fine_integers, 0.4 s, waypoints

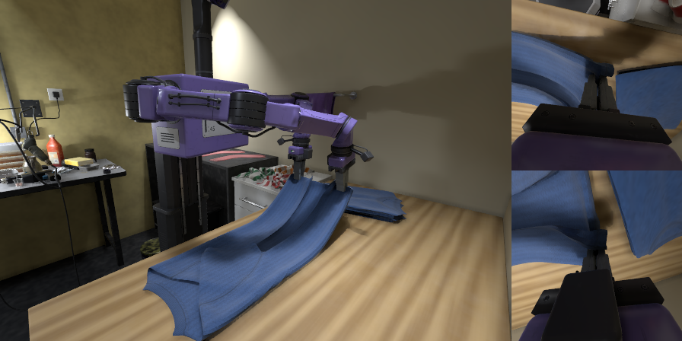R 524 172 970, 5 21 -98, 22 95 21, 7. L 346 214 969, -1 0 -100, 22 97 -1, 9. Base. Camera 682 -632 1230, -52 81 -26, 84 54 1
52412,17234,97032,3455,30806,3324,722,34644,21392,96872,-3510,-31162,77,872,0,0,0

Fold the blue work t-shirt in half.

52685,18940,102990,3459,30803,3300,415,35042,23240,102837,-3558,-31146,5,673,1,0,9
